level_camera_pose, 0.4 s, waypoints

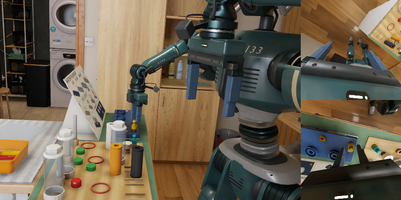R -35 417 1264, 0 100 0, 49 0 -87, 35. L 123 140 558, 0 100 0, -43 0 90, 110. Base. Camera 515, 2 25 97, 100 -7 0
R491604566500600500549500413035 L531535389500600500457500590110 B500500500

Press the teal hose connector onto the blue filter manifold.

R492601549500600500549500413038
